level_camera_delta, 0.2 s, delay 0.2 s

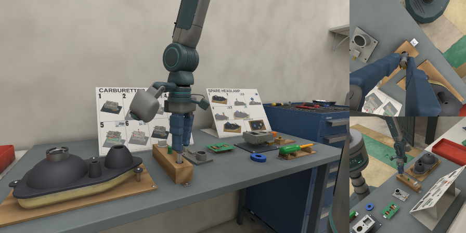R 14 181 497, -1 100 0, -59 0 -80, 20. Base. Camera 285, 0 18 98, 100 -2 0

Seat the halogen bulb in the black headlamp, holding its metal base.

R449418492500531500496 B500500500
